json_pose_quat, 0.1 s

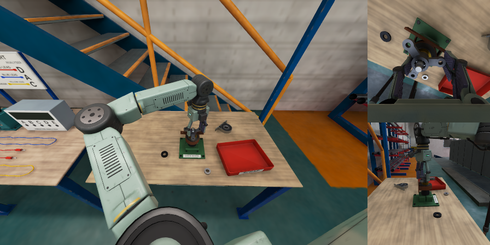R 627 -233 140, -1 4 -100, 16 -99 -4, 69. Base. Camera 237 -29 601, 69 -25 -68, -34 -94 0
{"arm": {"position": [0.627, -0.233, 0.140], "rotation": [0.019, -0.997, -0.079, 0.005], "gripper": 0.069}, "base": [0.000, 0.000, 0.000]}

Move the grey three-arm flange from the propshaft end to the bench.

{"arm": {"position": [0.627, -0.233, 0.159], "rotation": [0.024, -0.997, -0.079, 0.002], "gripper": 0.055}}
